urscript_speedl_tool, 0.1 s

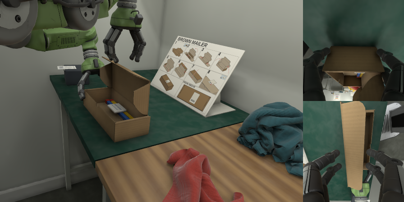R -76 146 715, 0 100 -1, -83 0 -55, 59, tips 18 -38 146, 18 37 147, -18 37 146, -18 -38 147. L -188 332 831, 27 87 -42, 84 0 55, 104, tips 19 60 146, 18 -60 147, -18 -64 146, -18 65 146. Base. Camera 371, 4 38 93, 100 -9 0

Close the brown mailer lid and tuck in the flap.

speedl(in_tool([0.001, 0.006, -0.002, 0.00, 0.00, 0.00]), a=5) # right
rq_move(134) # right
set_thumb([0.000, 0.000, 0.000]) # right
set_index([0.000, 0.000, 0.000]) # right
set_middle([0.000, 0.000, 0.000]) # right
set_ring([0.000, 0.000, 0.000]) # right
speedl(in_tool([-0.003, -0.004, -0.001, 0.00, 0.00, 0.00]), a=5) # left
rq_move(44) # left
set_thumb([0.000, 0.000, 0.000]) # left
set_index([0.000, 0.000, 0.000]) # left
set_middle([0.000, 0.000, 0.000]) # left
set_ring([0.000, 0.000, 0.000]) # left
set_base([0.000, 0.000, 0.00])
